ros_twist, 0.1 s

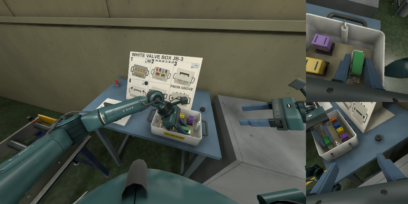R 330 -392 149, 55 53 -65, 70 -71 1, 79. L 363 -185 40, -29 -63 -72, -91 42 0, 28. Base. Head -7 41. Camera 113 -10 445, 75 -9 -66, -12 -99 0

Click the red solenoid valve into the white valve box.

right_twist: {linear: {x: 0.000, y: 0.000, z: 0.000}, angular: {x: 0.00, y: 0.00, z: 0.00}}
right_gripper: {position: 0.079}
left_twist: {linear: {x: -0.001, y: -0.001, z: 0.051}, angular: {x: 0.00, y: 0.00, z: 0.00}}
left_gripper: {position: 0.034}
cmd_vel: {linear: {x: 0.000, y: 0.000}, angular: {z: 0.00}}
head: {pan: 0.00, tilt: 0.00}
